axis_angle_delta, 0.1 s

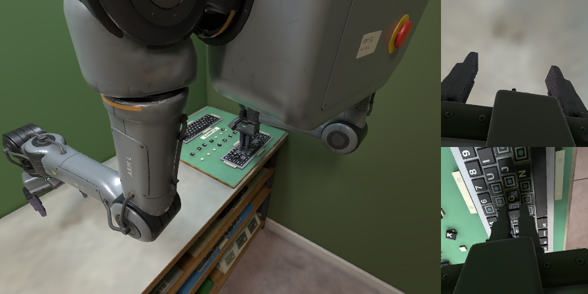R 342 -251 50, 0 0 -100, -97 -23 0, 15. L 433 409 104, 0 0 -100, 0 -100 0, 94. Base. Camera -187 342 606, 62 -53 -58, -65 -76 0

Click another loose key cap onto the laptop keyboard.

right position: -0.1 0.0 -0.6; rotation: -0.04 0.04 1.00 0.3; gripper: 0.8
left position: 0.0 0.0 0.0
base: 0.0 0.0 0.0
